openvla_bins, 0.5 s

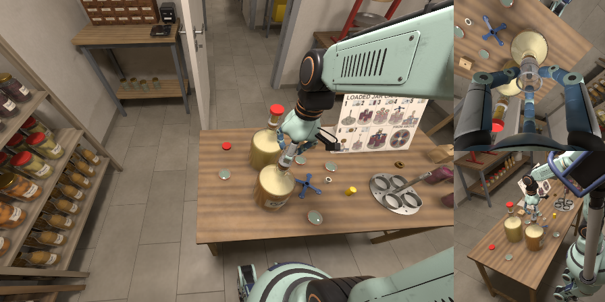R 187 2 532, 1 61 79, -100 5 -3, 35, tips 0 -26 146, 23 13 146, -22 13 145. Base. Camera 773, 0 -59 -81

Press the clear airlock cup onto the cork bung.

128 138 142 128 128 128 36 128 128 128 128 127 129 127 127 128 128 128 128
